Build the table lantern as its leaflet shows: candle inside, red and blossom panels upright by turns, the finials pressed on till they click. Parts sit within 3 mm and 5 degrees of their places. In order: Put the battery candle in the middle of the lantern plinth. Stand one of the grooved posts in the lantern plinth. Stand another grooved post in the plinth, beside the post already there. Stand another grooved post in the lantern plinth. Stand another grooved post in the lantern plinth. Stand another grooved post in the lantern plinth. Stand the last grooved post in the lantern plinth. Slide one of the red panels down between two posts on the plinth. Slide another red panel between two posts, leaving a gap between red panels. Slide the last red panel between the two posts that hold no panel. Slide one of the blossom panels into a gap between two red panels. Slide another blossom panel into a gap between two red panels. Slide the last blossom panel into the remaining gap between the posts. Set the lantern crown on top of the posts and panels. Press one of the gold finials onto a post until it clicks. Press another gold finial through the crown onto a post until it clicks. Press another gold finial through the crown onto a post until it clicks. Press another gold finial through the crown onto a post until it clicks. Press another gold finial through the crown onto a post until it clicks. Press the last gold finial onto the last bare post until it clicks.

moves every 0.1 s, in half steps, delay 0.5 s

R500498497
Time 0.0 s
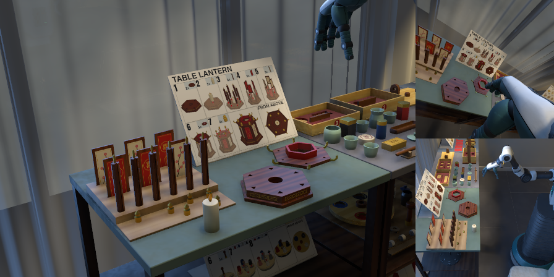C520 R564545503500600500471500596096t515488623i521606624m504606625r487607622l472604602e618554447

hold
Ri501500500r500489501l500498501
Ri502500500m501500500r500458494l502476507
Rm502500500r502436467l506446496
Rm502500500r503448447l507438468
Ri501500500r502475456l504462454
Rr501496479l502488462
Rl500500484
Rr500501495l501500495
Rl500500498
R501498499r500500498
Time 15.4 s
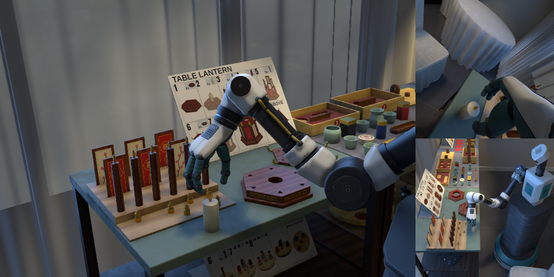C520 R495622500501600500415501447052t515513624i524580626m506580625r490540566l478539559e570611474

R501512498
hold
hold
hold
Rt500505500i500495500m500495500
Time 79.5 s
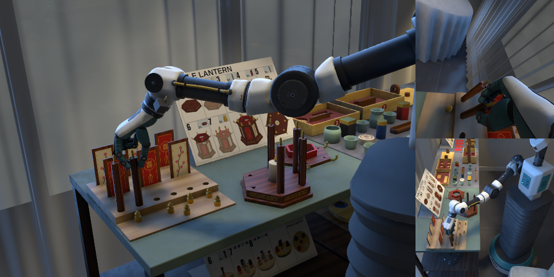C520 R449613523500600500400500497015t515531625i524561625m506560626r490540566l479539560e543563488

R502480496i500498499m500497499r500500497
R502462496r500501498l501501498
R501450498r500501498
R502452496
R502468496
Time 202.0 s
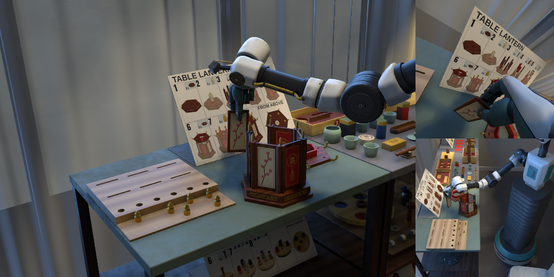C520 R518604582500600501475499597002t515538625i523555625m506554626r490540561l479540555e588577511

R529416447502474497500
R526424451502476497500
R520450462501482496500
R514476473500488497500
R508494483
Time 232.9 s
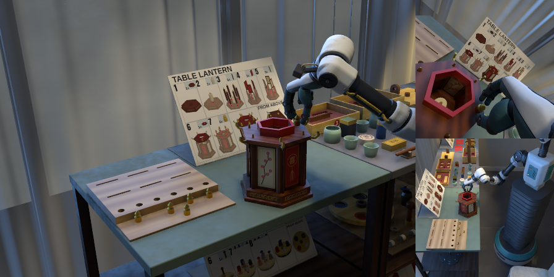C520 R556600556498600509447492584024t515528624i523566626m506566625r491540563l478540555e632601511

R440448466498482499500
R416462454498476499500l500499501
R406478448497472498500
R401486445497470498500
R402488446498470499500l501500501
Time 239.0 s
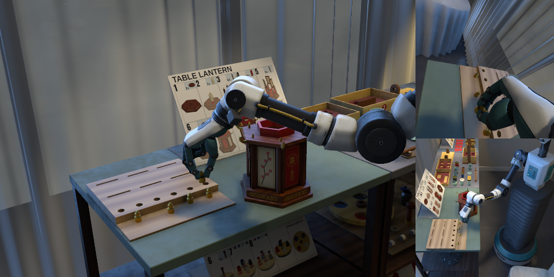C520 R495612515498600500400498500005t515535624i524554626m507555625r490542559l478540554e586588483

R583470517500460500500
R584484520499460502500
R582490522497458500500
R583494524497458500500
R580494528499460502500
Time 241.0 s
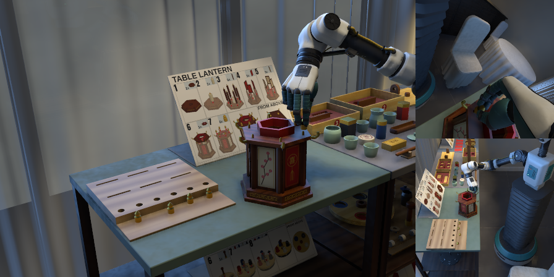C520 R556596538495600495453493412005t515535624i524554626m506555625r490542558l478541553e638574541

R499504494t501511497i499493498m500495498r500501498l500501498
R500508497m500494498
R502514497r500501498
R502516497
R500518497
R500518497
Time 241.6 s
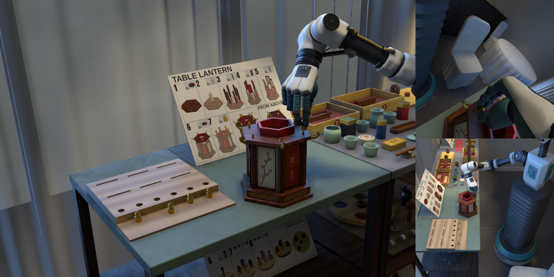C520 R556597538496600493454492412004t515535624i524554626m506555625r490542558l478541552e637575540

R501520498t502513496i498494497m499494497
R501520498t502514495m499493496
R500510500t501514496
R500500500t501508498i499496499m500496498
R500498500t501507498i499497499r500499501l500500501
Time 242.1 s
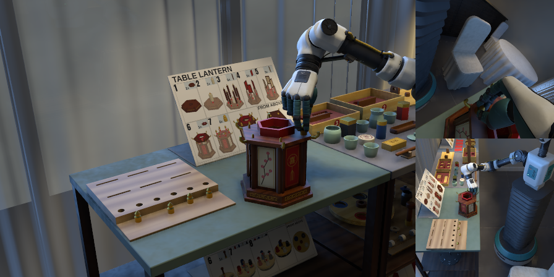C520 R556600538496600493454492412004t515535624i524553626m506554626r490543556l478541551e637577539

Ri499496499r500499502l500499502
hold
Rt501510497i498494497m500494497
hold
Rt501505499i499497499m500497499
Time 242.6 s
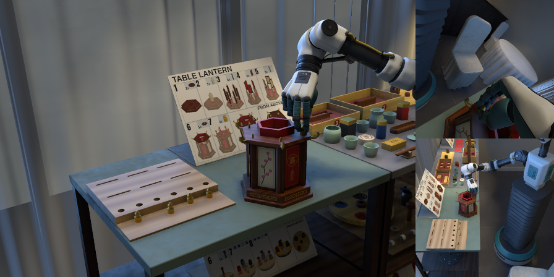C520 R556600538496600494454492412004t515536624i524553626m506555626r490543556l478541551e638576539

Rt500499500i500500501m499500500
Rt500498500i500502500m500502500
Rt500496500i500504500m500505500
Rt500491500i501512500m500511500r500499502l500500501
Rt501490500i500515500m501511500r500498503l500500502
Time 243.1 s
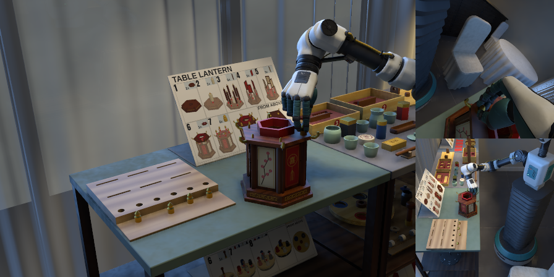C520 R556600538496600493454492412004t515535624i524554626m506555626r490542558l478540553e638577539

Rt501495500i499510499m501506500r500498504
Rt500501500i499502499m501501500r500498503
Ri500498500r500500502l500500502
R500496497t500502500r500500502
R500484497r500500502
R500466497r500500503l501499503
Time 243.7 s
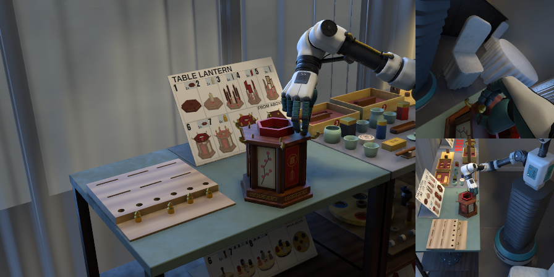C520 R556600538496600493454492412027t515525624i524567625m506567625r490540561l478540555e638577539

R481452492500508500500
R450452483501518498500
R417466473501528498500
R395484465502536497500
R386498464502540497500
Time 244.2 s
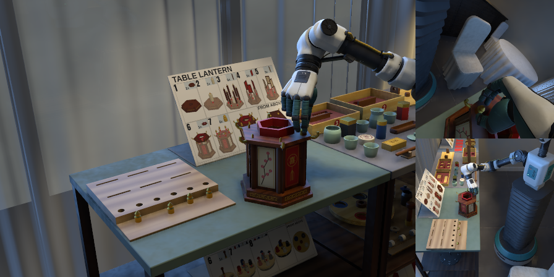C520 R556598538496600493454492412023t515528624i524566625m507566625r490539565l478540557e637576540

R383502464502540497500
R385500465504540498500
R385502465504540498500
R388512465504540498500
R394532467504538498500
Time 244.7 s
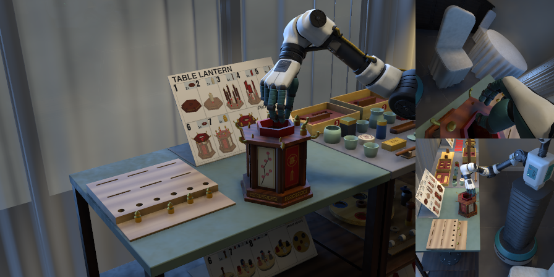C520 R537592532497600495434494425023t515528624i524565625m507566625r490540566l479539559e615583528

R404554470504534498500
R415574472504530498500
R427588476504526498500
R436598480504522501500
R444602484504520501500
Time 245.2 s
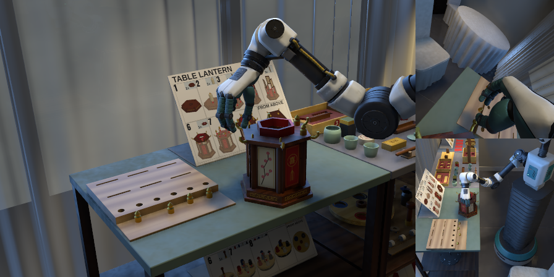C520 R506596524499600497412497453023t515528624i524565625m507566625r490540566l479539559e590583506

R450602483504520501500
R457590484503518500500
R470570489502512501500
R485546496502506501500
R496522499
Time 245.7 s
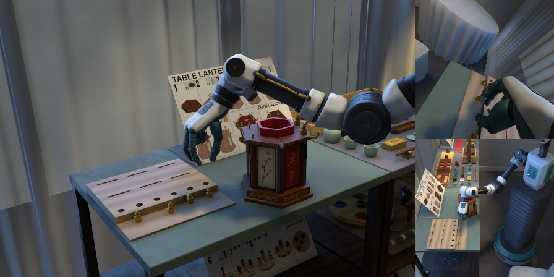C520 R490616519500600499405500470023t515528624i524565625m507566625r490540566l479539559e582581493

R501504498
hold
hold
hold
hold
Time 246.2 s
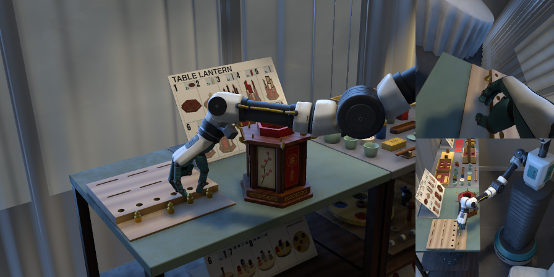C520 R483632517500600499402500478023t515528624i524565625m507566625r490540566l479539559e577576491

B503501500
B511502500
B521503500
B528504500
B529505500
B524504500
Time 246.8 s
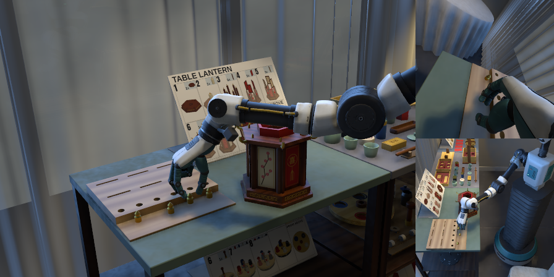C520 R483632517500600500402500478023t515528624i524565625m507566625r490540566l479539559e577576490

B513502500
hold
hold
hold
hold
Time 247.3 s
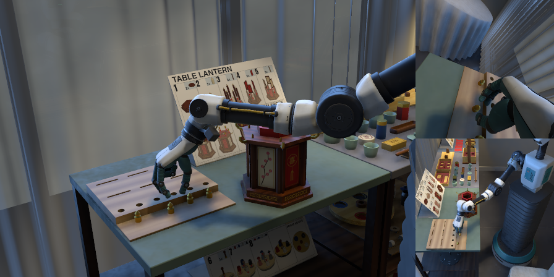C520 R469633519501600499402501478023t515528624i524566625m507566625r490540566l479539559e564576492

hold
hold
hold
hold
hold
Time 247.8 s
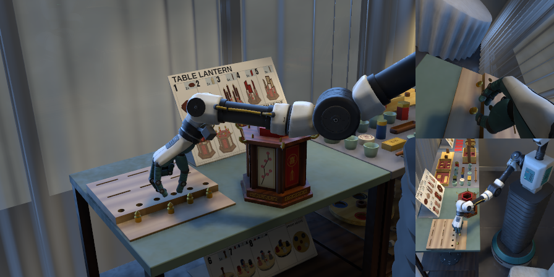C520 R471631519500600500402500478023t515528624i524565625m507566625r490540566l479539559e564577492

hold
R501512498
R500528500
R502540501
R502536501502502501500
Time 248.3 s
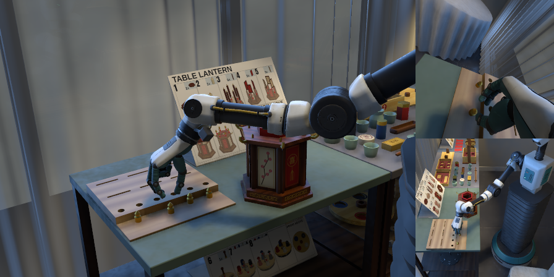C520 R470632519500600500402500478023t515528624i524565625m507566625r490540566l479539559e564576492

R504530498
R502520497
R501508496
hold
hold
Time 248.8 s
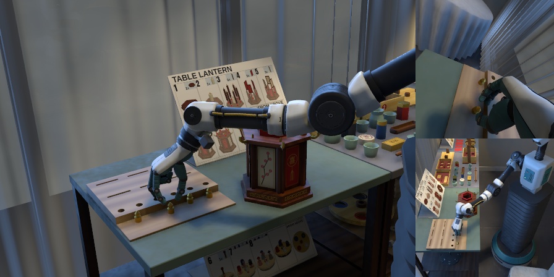C520 R470640520500600500402500479023t515528624i524565625m507566625r490540566l479539559e563574493

hold
Rt500504500i500495500m500495500
hold
Rt500504500i500494500m500495500
Rt500504500i500494500m500494500
Rt500504500i500494500m500495500
Rt500504500i500494500m500494500
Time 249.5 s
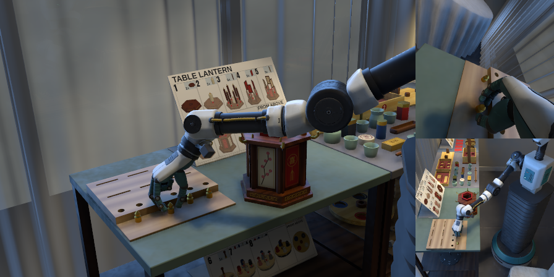C520 R469642520500600500402500479023t515528624i524565625m507566625r490540566l479539559e562573493

Rt499500500i499497500m500499500
Rt500504499i499498499m499497499r500501499
R504496498t501508497i499498498m499497497r500500497l500500497
R504484498m500497498
R502468497t501509498i499496499m500496499r500500497l501500497
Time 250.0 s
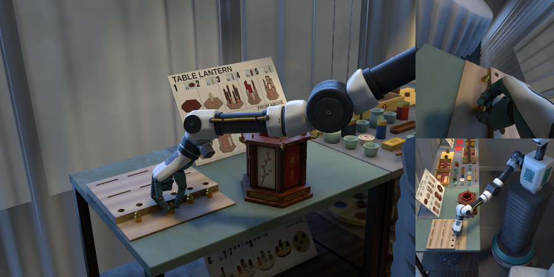C520 R469642520500600500402500479008t515534625i524556626m507557626r490540566l479539559e562573493

R500458497t500507498r500500497l501501498
R502460497r500500497l501501498
R502472497m500495498r500500497l500500498
Rr500500497l500500498
hold
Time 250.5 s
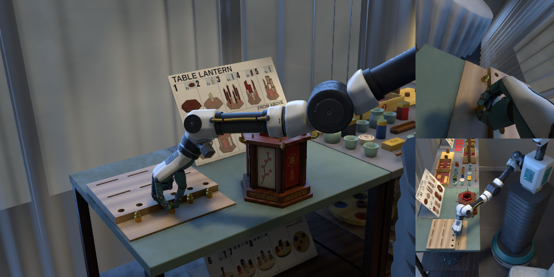C520 R470641520500600500402500479005t515536624i524556625m506556625r490540564l479539557e563575493

hold
R519486492500496500500r499501499l500501499
R540474485502492501500
R565462480500488503500
R575456475500486503500r500502499
